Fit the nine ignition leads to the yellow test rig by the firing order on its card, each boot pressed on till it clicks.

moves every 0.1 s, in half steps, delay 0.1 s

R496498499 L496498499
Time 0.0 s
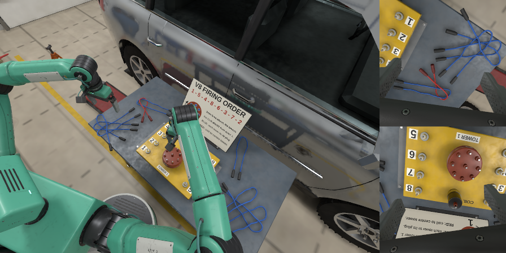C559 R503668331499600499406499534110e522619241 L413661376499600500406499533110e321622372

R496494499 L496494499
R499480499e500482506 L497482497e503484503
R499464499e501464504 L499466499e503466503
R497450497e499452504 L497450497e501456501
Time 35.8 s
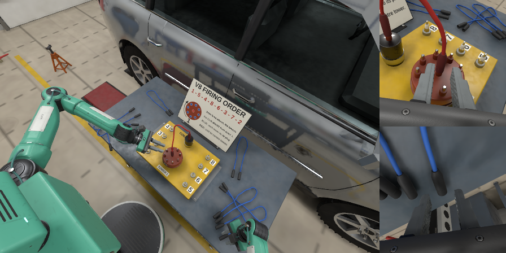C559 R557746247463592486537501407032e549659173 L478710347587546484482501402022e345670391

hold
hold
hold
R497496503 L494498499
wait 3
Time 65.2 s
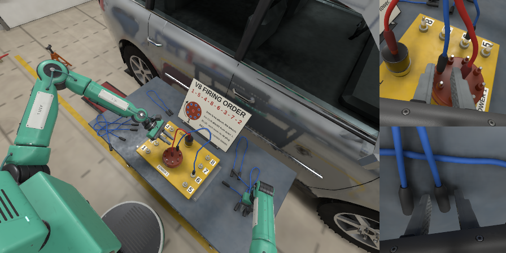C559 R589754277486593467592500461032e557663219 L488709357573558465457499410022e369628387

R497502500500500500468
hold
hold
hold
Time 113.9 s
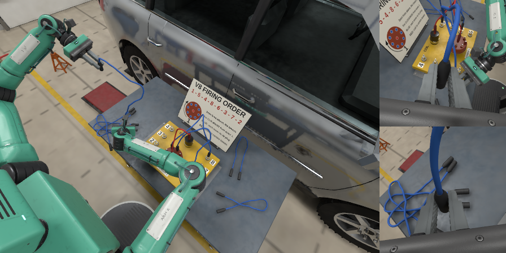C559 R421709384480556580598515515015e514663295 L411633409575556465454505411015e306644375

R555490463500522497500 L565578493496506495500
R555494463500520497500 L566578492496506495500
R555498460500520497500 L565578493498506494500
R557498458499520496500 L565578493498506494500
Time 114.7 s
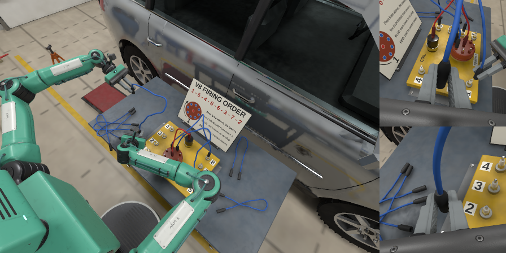C559 R445707368507557582598510485015e525660286 L439668407574548454446503416015e319650383

R554500458499520496500 L565578491497506497500e561526527
R555500457499520496500 L566578492496506495500e566530526
R556502458499520496500 L565578491496506495500e570534525
R557502458499522496500 L566580489496506495500e572534521
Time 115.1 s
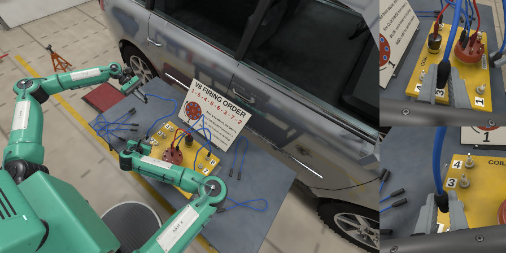C559 R456707360520558579595507471015e530660281 L453685406573545449442502418015e331654388

R558504460496522495500 L567578486496506495500e573538520
R559506464496522495500 L567576486497504497500
R562510475496522495500 L567576484497504497500
R560516484498522494500 L567576481496506495500
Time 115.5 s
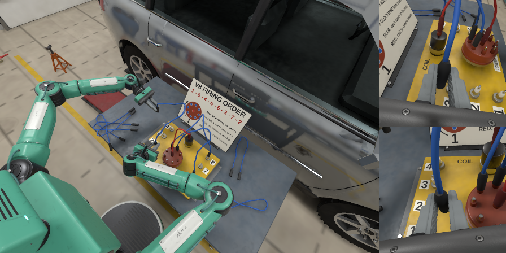C559 R469709352534558574590503456015e535660276 L467702404572541444439501421015e346662392

R550520500499516496500 L565572478496506495500
R534518513499510498500 L561564473496506495500
R517510512 L548546473
L535530476
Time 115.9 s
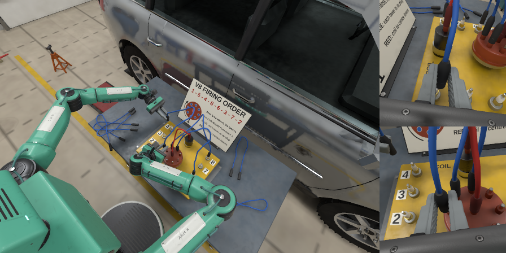C559 R479713352544558568584500446015e537661274 L481718400571537440435501424015e361673392

R499498496 L516512484
L504502492
hold
hold
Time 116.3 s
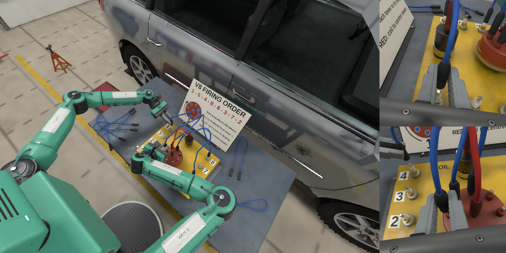C559 R480713353544558568584500445015e537662274 L486722397571536440435501424015e365676392

hold
hold
hold
hold
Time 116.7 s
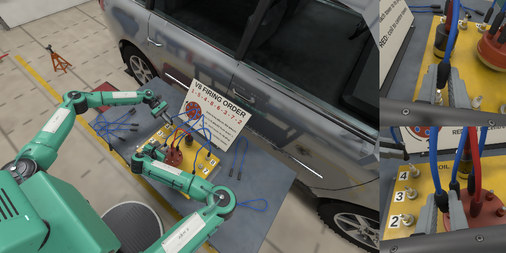C559 R480713353544559568584500445015e537662273 L486722397571536440435501424015e365676392

hold
hold
hold
R503508497500500497500 L499504498497500500500
R505516496 L497512497
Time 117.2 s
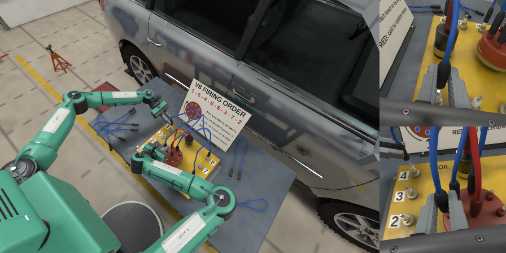C559 R480713353544559568584500445015e537662273 L486722397571536440435501424015e365676392

R503518497 L497518497497500500500
R503516497 L500514497e513506497
R500516497 L500514497
R500516497 L500516497
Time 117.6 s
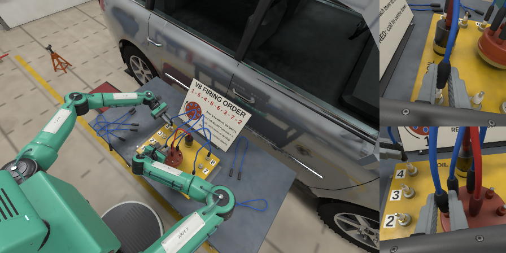C559 R481717353545558568584499445015e537664274 L485726397571535439435499424015e366678391

R500520497 L499520496
R500522497 L499522496
R500526497 L499528498
R500530497 L499530498
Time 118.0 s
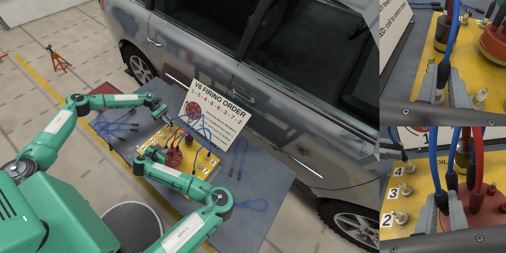C559 R481720353545557569584500445015e536666274 L485729397571534439435500424015e367680391

R500526497
R500524497 L499524498
R500524497494500502500
hold
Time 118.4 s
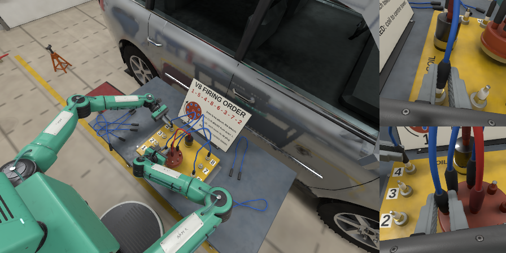C559 R481721353546556569584500445015e536667274 L485730397572533439435501424015e368682390

R500522497 L499518498
R500512497 L499510498
R500504497 L499500498
R500498497 L499496498
R500496497 L499494498
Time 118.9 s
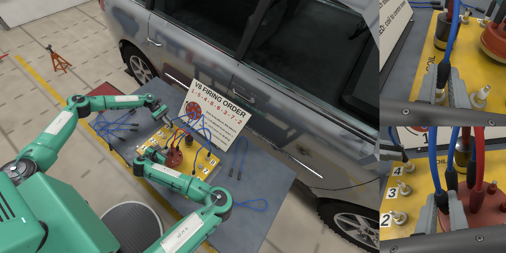C559 R481721353546557569584499445015e536667274 L485730397571534439435500424015e368682391

hold
hold
hold
R499494496502500499510 L497494497502500499510
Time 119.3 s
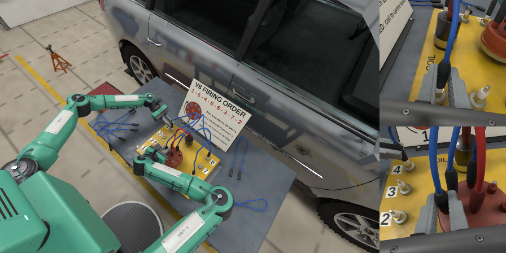C559 R481722353545558568584499445015e536666274 L485730397571535439435499424015e367681391

R499494496502500499507 L499494498502500499507
L497494497
R494492487 L489492506
R487482475 L476486518
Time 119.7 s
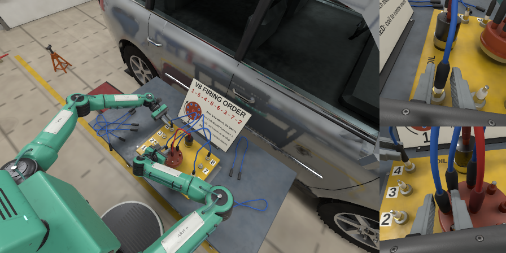C559 R480721353545558568584499445022e536666274 L485729397571535439435500424022e367680391

R479468465 L458480527
R474458462 L447474531500500500510e471482503
R478456467 L427470521
R486458473 L411466509
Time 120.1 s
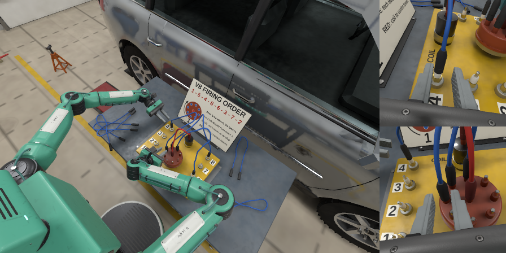C559 R476714346545558568584499445022e536663274 L476725403571535439435500424032e361678392

R492472484 L401470496504492505500
R495488491 L402474488506480511500
L408480483510466518500
L418486482513456525500
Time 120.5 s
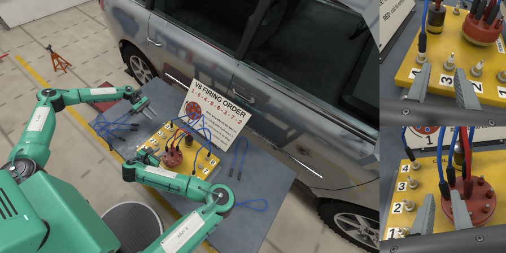C559 R474709344545558568584499445022e536661275 L457720403574539445440500420032e339671390

L426490483513452531500e400438464
Re501500502 L431494482508452532500e420438463
L436496483503452532500
L438500481498452533500
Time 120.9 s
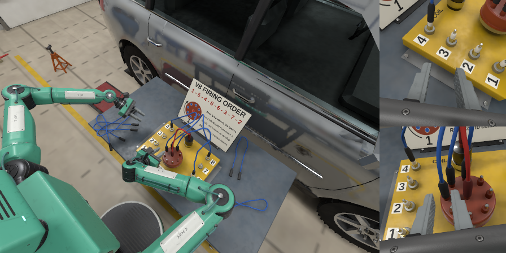C559 R474709343545558568584499445022e536660275 L439719400577561479475497403032e316659382

L441500479497452534500
L441502476494452534500e464492475
L440502477491450533500e467514478
L440506477488448533500
